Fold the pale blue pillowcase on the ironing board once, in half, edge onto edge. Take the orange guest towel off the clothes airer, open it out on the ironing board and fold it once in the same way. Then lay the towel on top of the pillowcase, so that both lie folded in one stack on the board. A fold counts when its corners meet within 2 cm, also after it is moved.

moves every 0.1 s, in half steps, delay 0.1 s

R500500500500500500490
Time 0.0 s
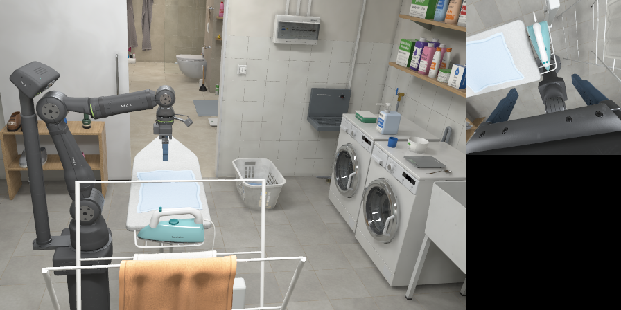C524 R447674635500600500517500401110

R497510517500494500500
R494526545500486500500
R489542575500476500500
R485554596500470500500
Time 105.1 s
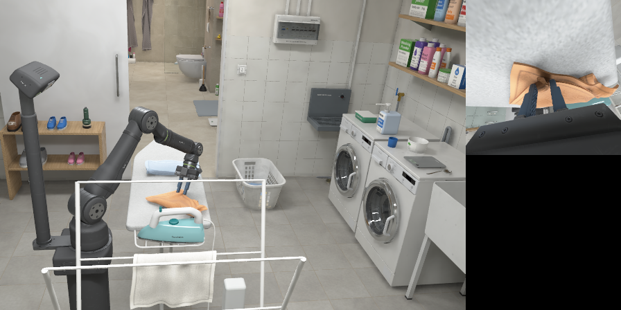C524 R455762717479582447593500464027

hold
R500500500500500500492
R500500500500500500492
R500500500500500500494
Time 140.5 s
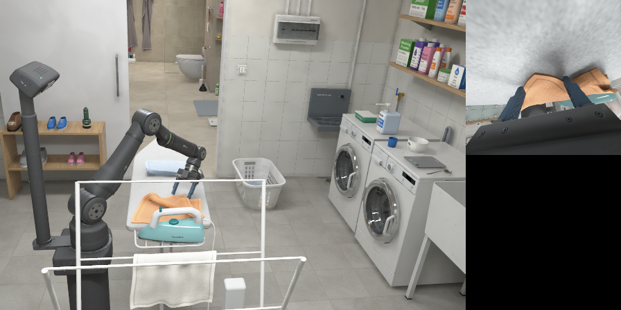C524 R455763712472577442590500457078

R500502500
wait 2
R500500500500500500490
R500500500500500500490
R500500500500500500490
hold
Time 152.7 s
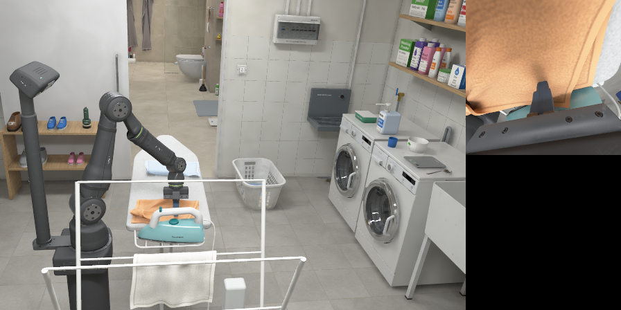C524 R455763666505597475599499513000

hold
R510500507
R520500514
R524502519
R524500519
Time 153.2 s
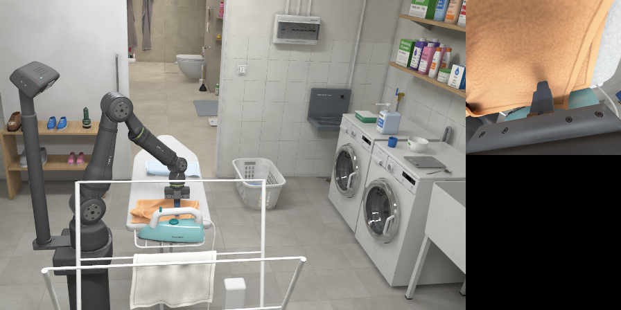C524 R457763668505597475599499513000

R522500520
R524500521
R524500519
R524500519
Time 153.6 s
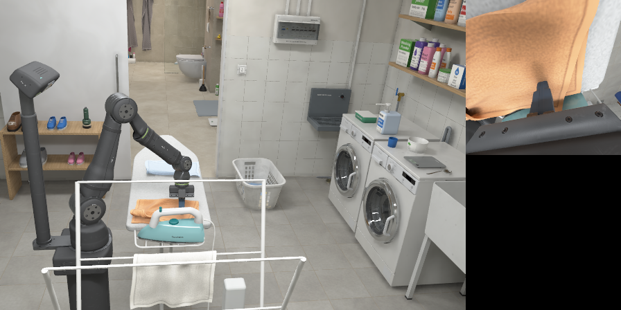C524 R462763672505597475599499513000

R524500519
R522502520
R524502519
R524500519499500501500
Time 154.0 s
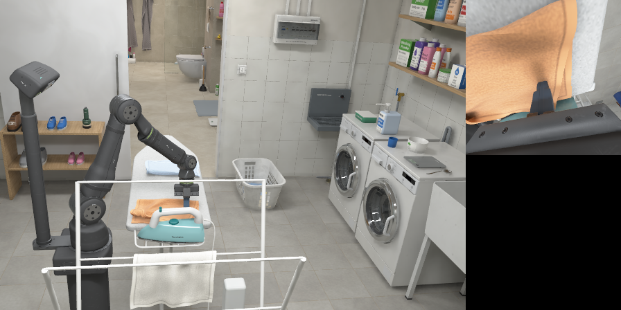C524 R467763676504597474599499513000

R525500520
R521500519
R513500510
hold
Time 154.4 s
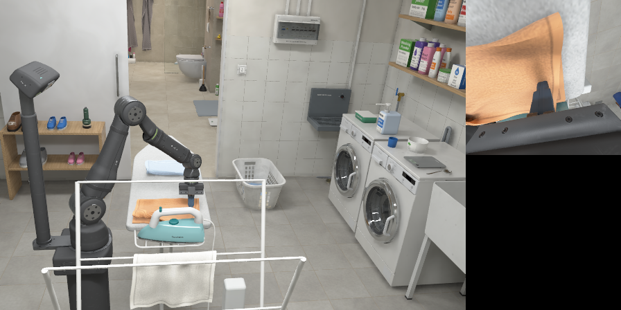C524 R471763679504596474599500513000

hold
hold
hold
R500472500503500500500
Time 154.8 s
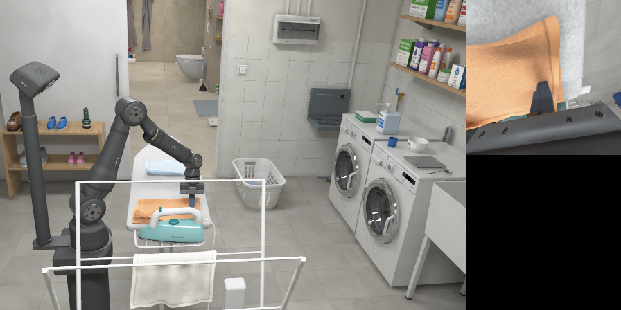C524 R472763679504596474599500513000

R494440497
R480414491508500500500
R463406485513502502500
R448398475518504502500
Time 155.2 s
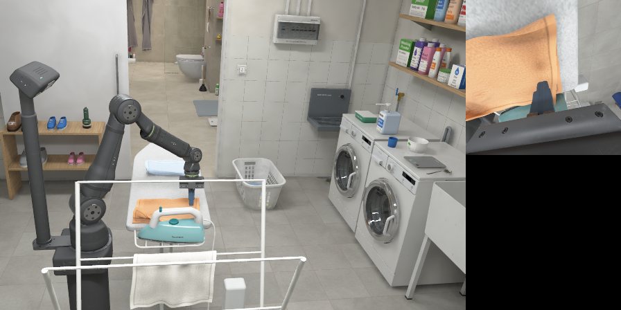C524 R469750678504598478599499513000

R440400472520504503500
R434400470521504504500
R437404472521504504500
R447418477517504503500
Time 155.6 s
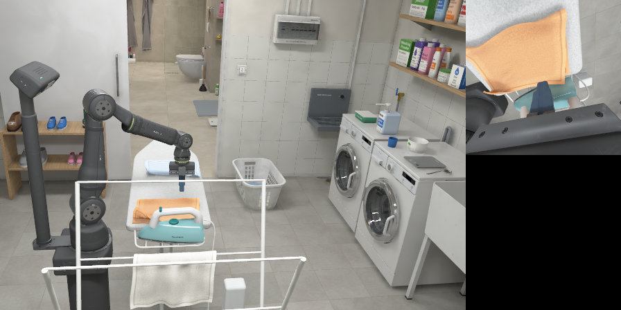C524 R457729673502600492600499510000

R459436481513502502500
R477466491507502501500
R492486497
R500500500500500503500
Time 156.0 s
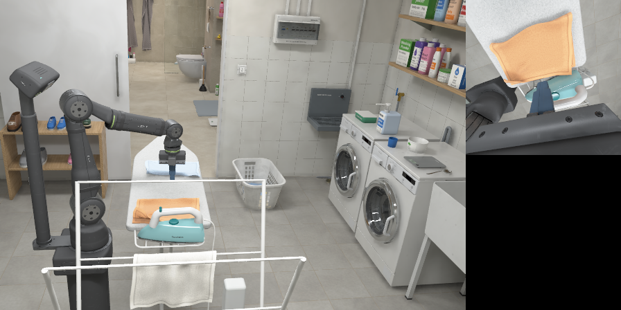C524 R449718670501600501600499508000

hold
hold
R500532503500498500540
R500566506500496500540
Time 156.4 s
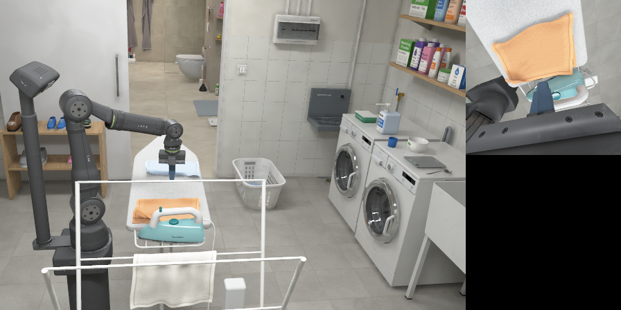C524 R449719670500600501600500508000

R499600507500494500540
R497612506499492499540
R497622506500492500540
R497620506500492500540
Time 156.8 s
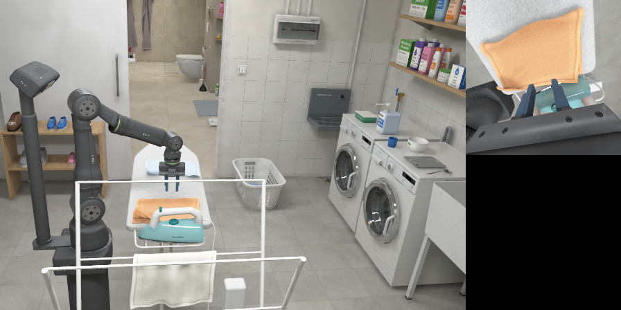C524 R449739671500600500599500513051

R499594504500494500538
R497570503
R500550500
R500542500
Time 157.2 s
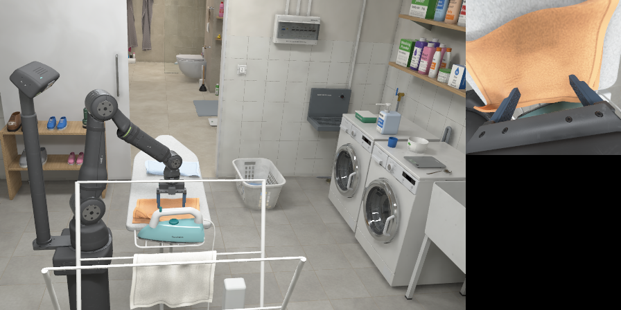C524 R449758672500600500599500516100

R500526500
hold
hold
hold
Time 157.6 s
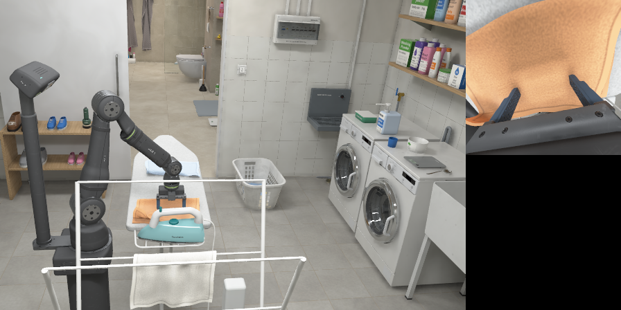C524 R449762672500600500599500516100

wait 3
R500502500
R500504500
R500504500
R500504500
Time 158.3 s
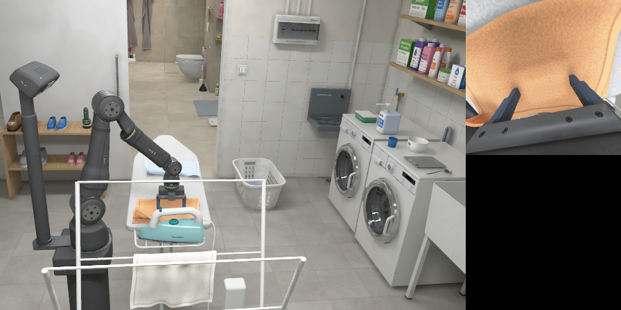C524 R449763672500600500599500516100

R500504500
hold
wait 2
R506500511
R512500524
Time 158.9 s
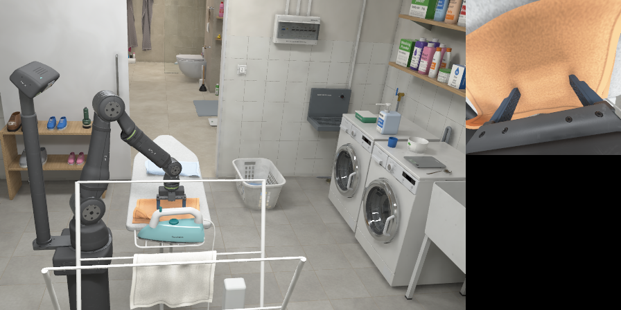C524 R449763672500600500599500516100

R517502531
R515502530
R517500528
R517500528
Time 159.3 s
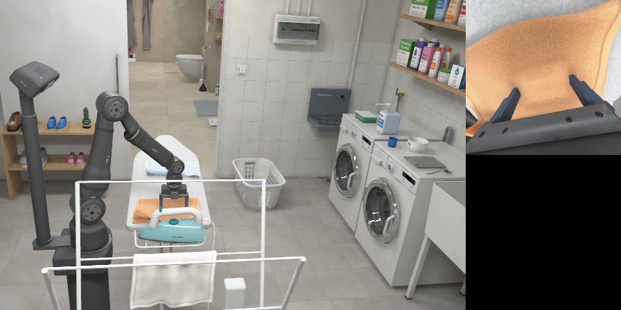C524 R452763678500600500599500516100

R517500531
R514500528
R510500518
hold
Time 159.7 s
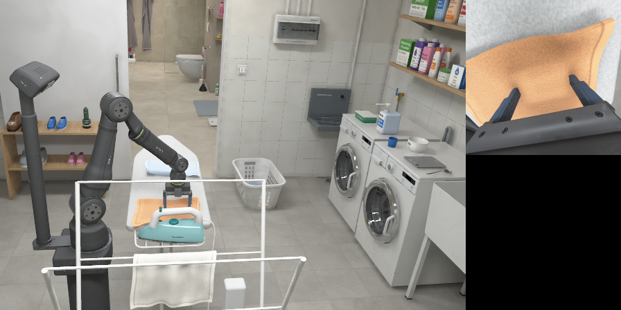C524 R455763683500600500599500516100

hold
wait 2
R497472503
R494442508
R479420524501502499500
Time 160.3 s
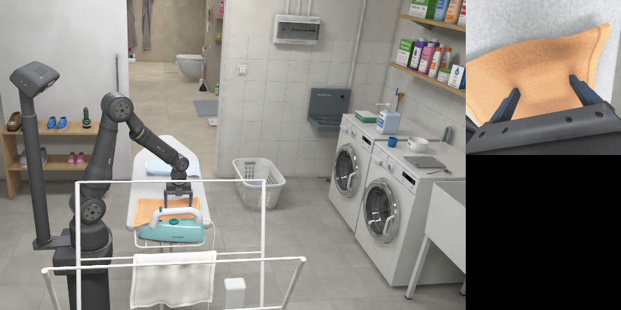C524 R455759684500600500599500516100

R461416541500506500500
R446414556500508500500
R443422562500510500500
R446432559500508500500
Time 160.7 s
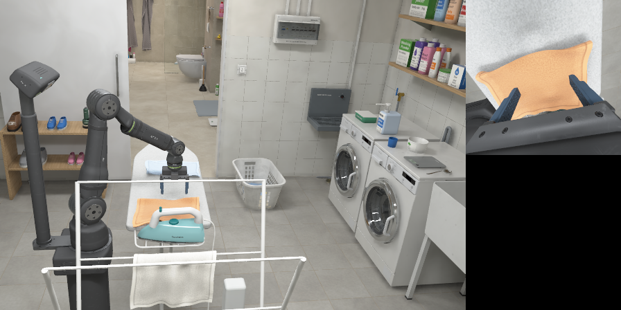C524 R447742693501600500599499512100

R457450545500506500500
R474470528
hold
R500500500500500503500
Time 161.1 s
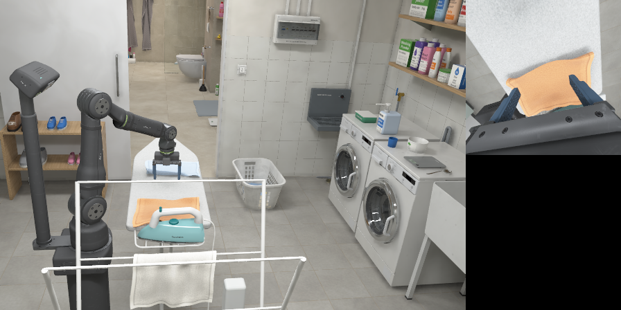C524 R439733701501600500600499508100

hold
hold
R519512482496500499460
R540526461490498498460
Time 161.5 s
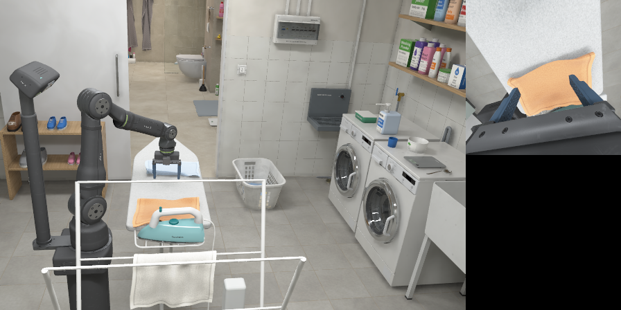C524 R439733701500600500600500508100

R562538440484498498460
R573544429482498498500
R582548420479496496460
R583552416479496496460
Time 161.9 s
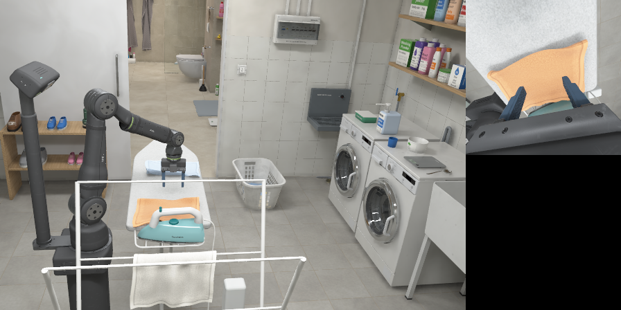C524 R452741688501599489600500510060

R579554420479496496460
R570554429482496496460
R547554454487498498460
R523550478493498499479
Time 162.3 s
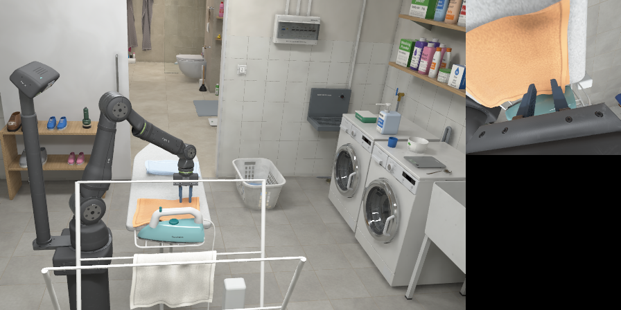C524 R467752672504597476599499513020

R507546493
R500538497
R500524500
hold
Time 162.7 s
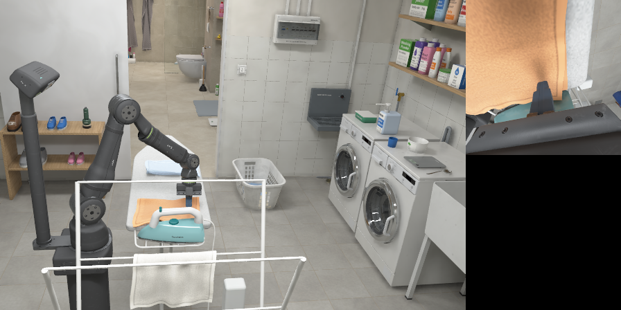C524 R469761671504597474599499513000

hold
hold
R500502500
R500504500
R500504500
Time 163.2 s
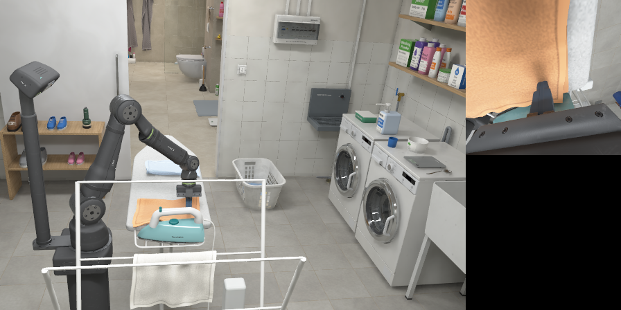C524 R469762671504597474599499513000

R500504500
R500504500
R500504500
hold
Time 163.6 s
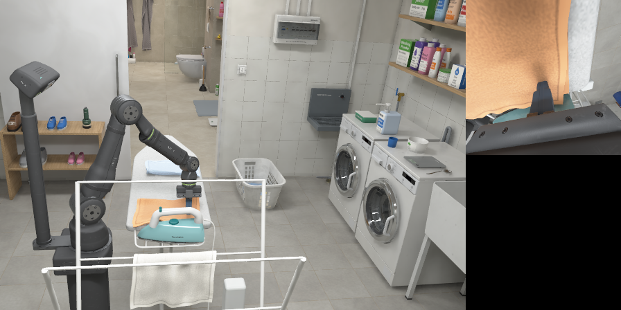C524 R469763671504597474599499513000

R500502500
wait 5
R500502500
hold
hold
hold
R506500511
R510500521
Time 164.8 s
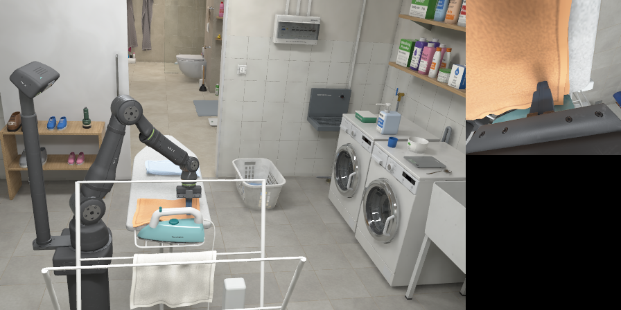C524 R469763671504597474599499513000

R512500527
R514500526
R514502526
R514502526
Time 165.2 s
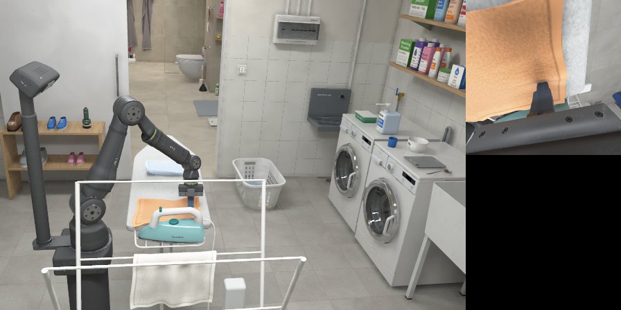C524 R471763676504597474599499513000

R512500527
R512500524
R507500516500502500500
hold
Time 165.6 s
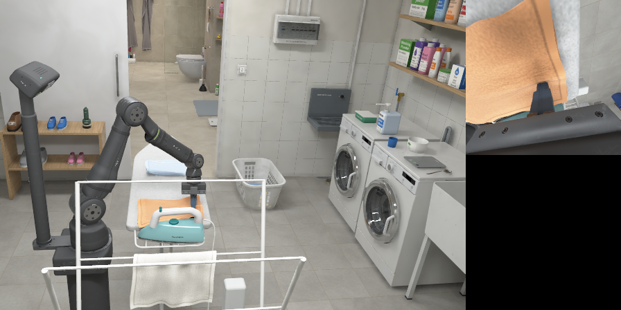C524 R474763681504597474599499513000

R501502501
hold
R500496500
R496474499503498500500
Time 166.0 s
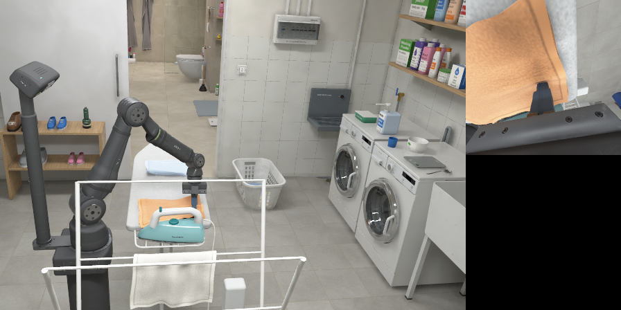C524 R474763681504597474599499513000

R487452498
R458446500506500500500
R424456502510502502500
R395470502516502502500
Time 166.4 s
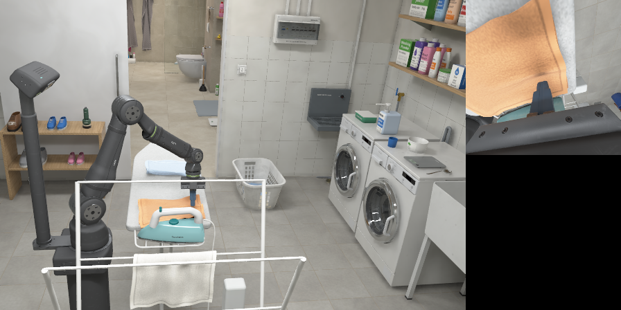C524 R468754681504597477599499513000

R381482501517504503500
R378488501517504503500
R378490501516504504500
R381490501516504504500
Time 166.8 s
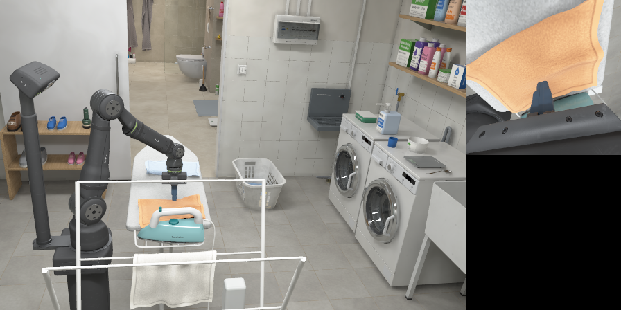C524 R444751682503599489599498511000

R391492500516502504500
R405492500514502503500
R422492501511502503500
R458496502
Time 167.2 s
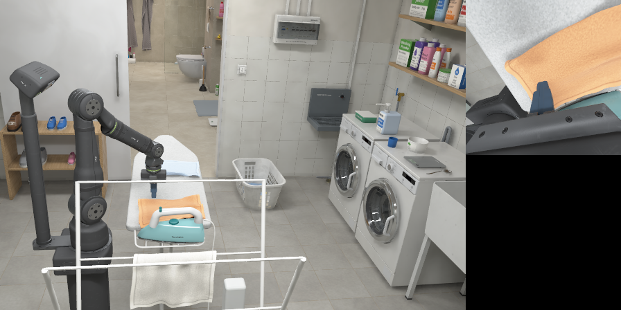C524 R423749682501600499600499509000

R483498500
hold
R500500500
R501502496
